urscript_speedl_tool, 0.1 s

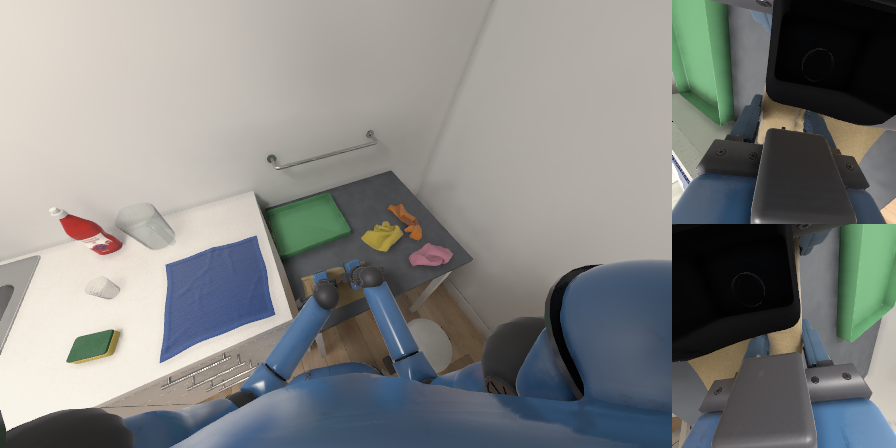R 36 818 398, -31 81 50, -31 -58 75, 47. L -55 817 360, -12 81 58, 30 59 -75, 60. Base. Head -10 52. Camera 1635, 0 79 61, 100 0 0

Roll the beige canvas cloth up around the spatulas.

speedl(in_tool([-0.005, 0.005, 0.013, 0.27, 0.02, 0.04]), a=5) # right
rq_move(132) # right
speedl(in_tool([0.003, -0.011, 0.006, -0.27, -0.01, -0.02]), a=5) # left
rq_move(100) # left
set_base([0.000, 0.000, 0.00])
set_head([0.00, 0.00])
